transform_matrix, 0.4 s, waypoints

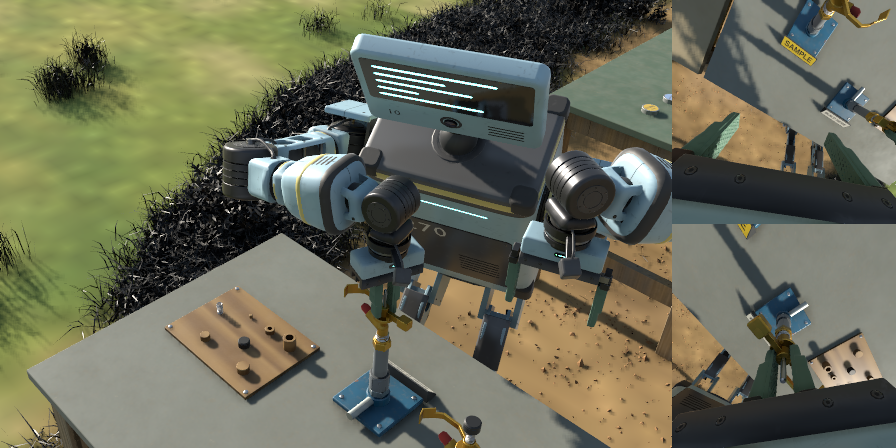R 457 -3 1051, 0 0 -100, 77 -64 0, 17. L 460 258 1165, 0 0 -100, 0 -100 0, 110. Base. Camera 1371 334 1914, -74 -35 -58, -43 90 2
right matrix: 0.643 0.766 0.003 0.457 0.766 -0.643 0.000 -0.003 0.002 0.002 -1.000 1.051; gripper: 0.017
left matrix: 1.000 0.000 0.001 0.460 0.000 -1.000 -0.001 0.258 0.001 0.001 -1.000 1.165; gripper: 0.110
base: 0.000 0.000 0.000

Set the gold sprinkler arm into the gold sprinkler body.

right matrix: 0.648 0.762 0.008 0.458 0.762 -0.648 0.005 -0.002 0.009 0.002 -1.000 1.052; gripper: 0.034
left matrix: 1.000 0.000 0.001 0.461 0.000 -1.000 -0.001 0.258 0.001 0.001 -1.000 1.165
base: 0.000 0.000 0.001
